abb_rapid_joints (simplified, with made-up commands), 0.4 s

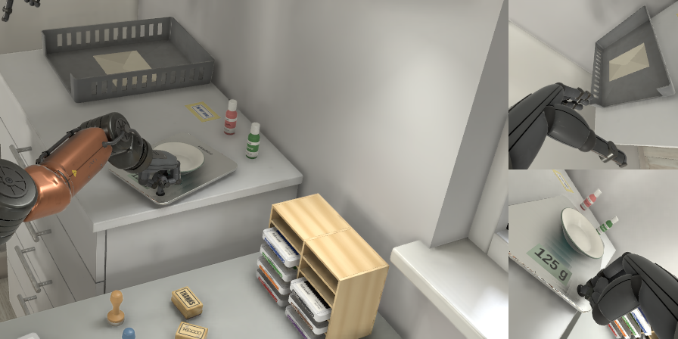R joints 116 93 79 121 -151 48 46, 343 -485 29, 14 -8 -99, 90 -40 16, 0, tips 18 37 67, 15 38 104, 5 36 62, -8 34 56. L joints -60 58 -48 106 35 5 -3, 522 -26 204, 0 0 -100, -100 0 0, 81, tips 13 10 103, 18 -89 104, 3 -89 105, -11 -90 102. Torso joints 242. Camera -822 -1105 973, 78 29 -55, 42 -90 12
T_ROB_R: MoveAbsJ [116.0,92.9,78.6,120.9,-150.8,48.0,46.4], v10, fine, tool0;
T_ROB_R: g_MoveTo 0.0;
T_ROB_R: Set_thumb [17.6,37.0,67.4];
T_ROB_R: Set_index [14.8,38.3,104.0];
T_ROB_R: Set_middle [5.1,36.5,62.4];
T_ROB_R: Set_ring [-8.3,33.7,55.9];
T_ROB_L: MoveAbsJ [-60.4,58.2,-47.8,105.9,35.0,5.3,-2.8], v10, fine, tool0;
T_ROB_L: g_MoveTo 80.6;
T_ROB_L: Set_thumb [12.6,10.3,103.3];
T_ROB_L: Set_index [17.8,-89.0,104.3];
T_ROB_L: Set_middle [3.4,-89.5,105.3];
T_ROB_L: Set_ring [-10.6,-90.1,102.1];
Set_torso [241.8];

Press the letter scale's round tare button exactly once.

T_ROB_R: MoveAbsJ [113.3,85.9,83.4,123.7,-142.3,52.4,47.5], v150, fine, tool0;
T_ROB_R: Set_thumb [17.6,36.9,67.4];
T_ROB_R: Set_index [14.8,40.0,105.0];
T_ROB_R: Set_middle [5.1,36.9,62.1];
T_ROB_R: Set_ring [-8.4,32.9,56.5];
T_ROB_L: MoveAbsJ [-60.4,58.2,-47.8,105.8,35.0,5.4,-2.8], v10, fine, tool0;
